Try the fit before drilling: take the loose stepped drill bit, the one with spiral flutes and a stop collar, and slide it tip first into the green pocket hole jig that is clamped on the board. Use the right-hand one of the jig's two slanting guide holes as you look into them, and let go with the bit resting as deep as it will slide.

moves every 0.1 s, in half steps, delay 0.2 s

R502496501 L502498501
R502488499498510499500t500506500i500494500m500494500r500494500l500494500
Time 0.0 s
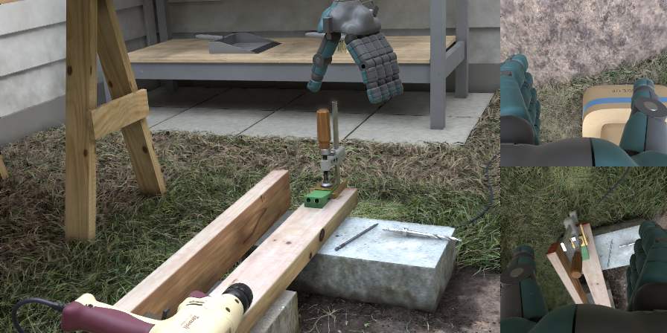C517 R550582646500600501574500432156t500404681i543593684m514593684r486593684l457593684e601503709 L681582512500600499426500568156t500597680i543407683m514407683r486407683l457407683e742538564

R505478495498526501500t500511500i500489500m500489500r500489500l500489500
R507464489496550501500t500511500i500489500m500489500r500489500l500489500
R511452482492572500500t500510499i500489500m500489500r500489500l500489500
R514454477490586499500t500509499i500489500m500489500r500489500l500489500
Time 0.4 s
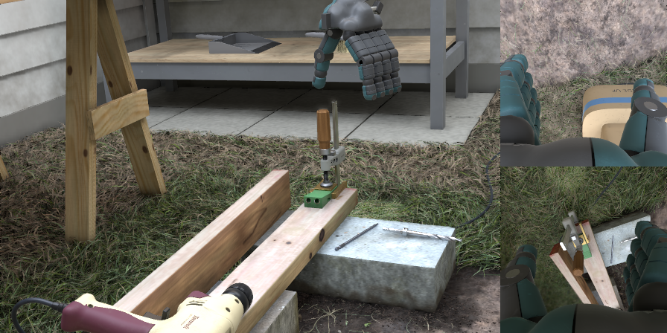C517 R551579645500600500563500423148t500411682i543585684m514585684r486585684l457585684e600501710 L681582512500600499426500568156t500597680i543407683m514407683r486407683l457407683e742538564

R519468474488592497500t500509499i500490499m500490499r500490499l500490499
R520480470487594493500t500510499i500490499m500490499r500490499l500490499
R521486466486596492500t500510500i500489500m500489500r500489500l500489500
R524492465486596490500t500511500i500488500m500488500r500488500l500488500
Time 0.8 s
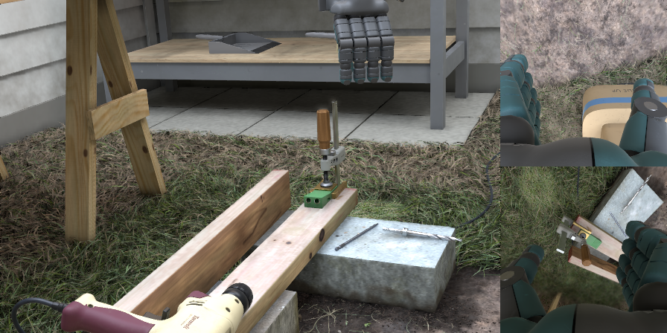C517 R554572640498600492503492400124t500422681i543572684m514572684r486572684l457572684e598495714 L681582512500600499426500568156t500597680i543407683m514407683r486407683l457407683e742538564

R524498463487596488500t500511500i500488500m500488500r500488500l500488500
R523502461485594486500t500511500i500488500m500488500r500488500l500488500
R525504461485594486500t500511500i500488500m500488500r500488500l500488500
R525508461484594483500t500511500i500488500m500488500r500488500l500488500
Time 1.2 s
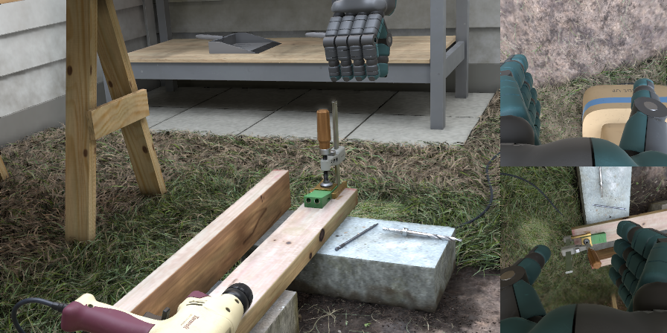C517 R559571631496599484435486425099t500433681i543558684m514558684r486558684l457558684e600497714 L681582512500600499426500568156t500597680i543407683m514407683r486407683l457407683e742538564

R523512459484594481500t500511500i500488500m500488500r500488500l500488500
R523516461485594479500t500511500i500495500m500495500r500495500l500495500
R521518458483594479500t500511500i500496500m500496500r500496500l500496500
R521522460481592478500t500501500i500499500m500499500r500499500l500499500
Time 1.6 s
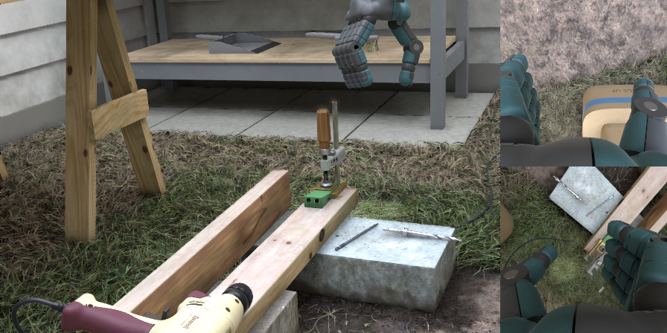C517 R563574623495597477401492488073t500444681i543544684m514544684r486544684l457544684e606506711 L681582512500600499426500568156t500597680i543407683m514407683r486407683l457407683e742538564

R518526461481592476500t500506499i500495499m500495499r500495499l500495499
R515528465482590475500t500503500i500498500m500498500r500498500l500498500
R514530464480590472500t500505500
R513534468481590470500t500504500i500499500m500499500r500499500l500499500
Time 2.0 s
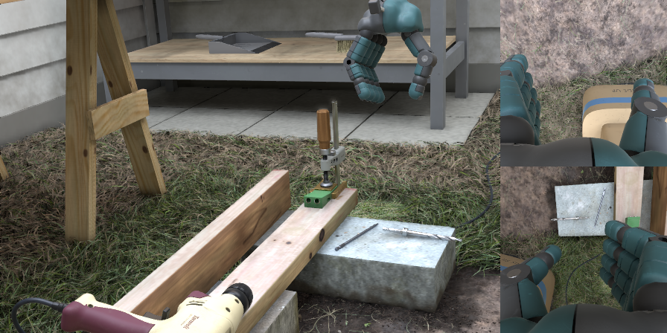C517 R567580614492595469418511556064t500451680i543541683m514541683r486541683l457541683e614516706 L681582512500600499426500568156t500597680i543407683m514407683r486407683l457407683e742538564

R508538469479590470500t500513498i500495499m500495499r500495499l500495499
R505542472480586468500t500503500i500501500m500501500r500501500l500501500
R504542476480582468500i500502500m500502500r500502500l500502500
R503536482482568473500
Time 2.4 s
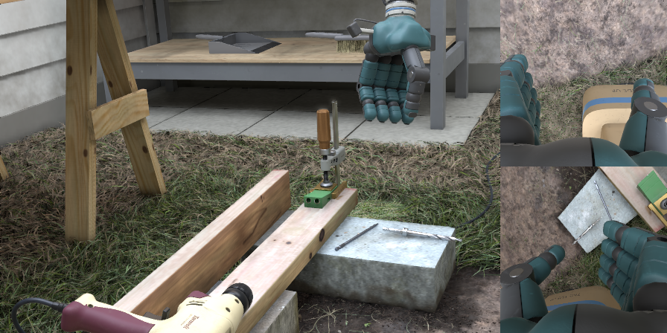C517 R569589607489592461476535590054t500458680i543538683m514538683r486538683l457538683e623524700 L681582512500600499426500568156t500597680i543407683m514407683r486407683l457407683e742538564

R501526488489548480500t500498500
R500512492492528490500
R501502496497512497500
hold
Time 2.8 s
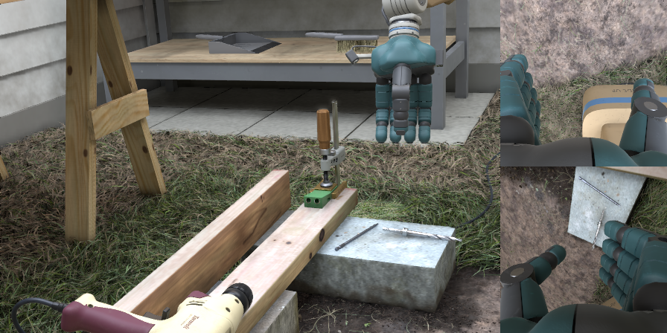C517 R570597603487589457524545586058t500457680i543541683m514541683r486541683l457541683e629528696 L681582512500600499426500568156t500597680i543407683m514407683r486407683l457407683e742538564

hold
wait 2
R502494501
R502492501
hold
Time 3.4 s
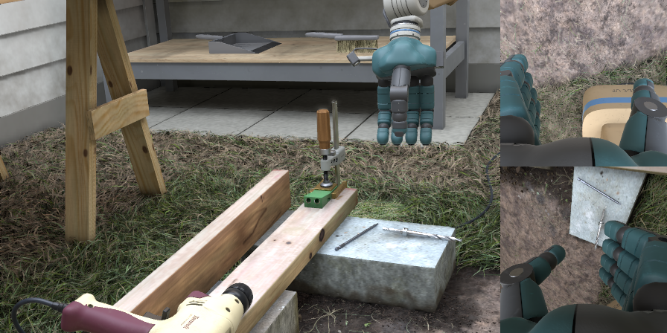C517 R570597603487589456527546585058t500456680i543541683m514541683r486541683l457541683e630529695 L681582512500600499426500568156t500597680i543407683m514407683r486407683l457407683e742538564

hold
hold
R502500501 L502502501
R501512502e497516497 L502514501e499514496
R503530503e494530498 L503530503e500532494
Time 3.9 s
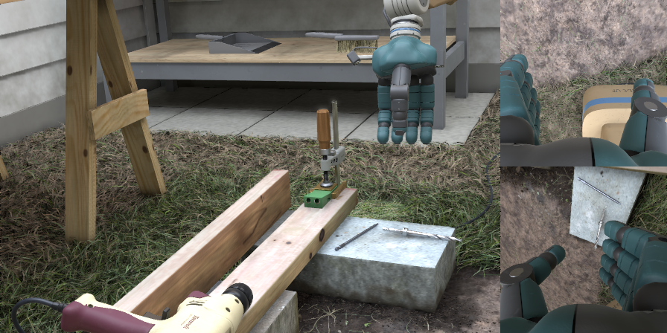C517 R570597603487589456527546585058t500456680i543541683m514541683r486541683l457541683e630528695 L681582512500600499426500568156t500597680i543407683m514407683r486407683l457407683e742538564

R503542503502500499500e494540498 L503542503e500544494
R502548501e495542497 L502550501500500500500e499544496
R502548501e495540497 L502550501e500544494
R501544502e496540499 L502546501e500544494
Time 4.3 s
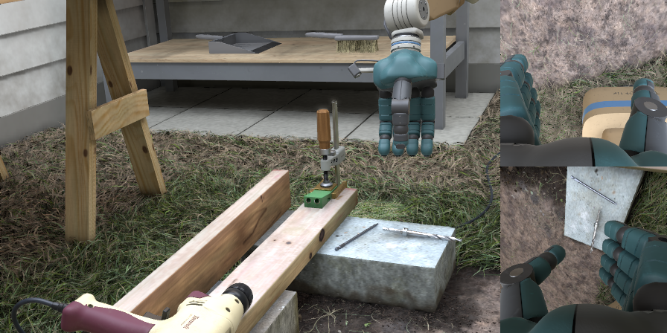C517 R570605603487590457527544585059t500456680i543541683m514541683r486541683l457541683e629534696 L681590513500600500426500568156t500597680i543407683m514407683r486407683l457407683e742544565

R500536500e492538500 L502538501500500500500e500542492
R502536501e492536500 L502536501e500542492
R502536501e492536500 L500536500e500542492
R500536500e492536500 L500538500e500542492
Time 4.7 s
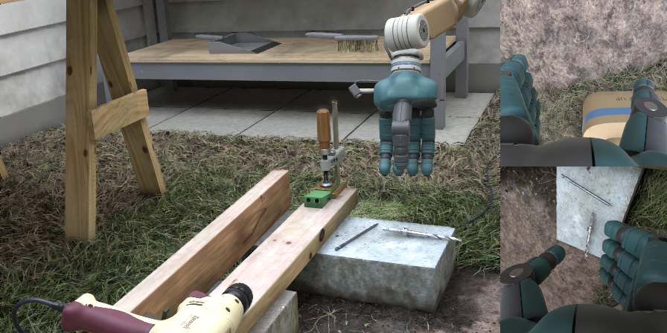C517 R570616604487590458527544585059t500456680i543541683m514541683r486541683l457541683e628542696 L682601513501600500426500568156t500597680i543407683m514407683r486407683l457407683e743553564

R500536500e490536499 L500538500e500542492
R499534498e489536501 L500534500e500542492
R499532498e489536501 L500534500e501542490
R499526498498500501500e486532505 L499528498499500502500e501542488
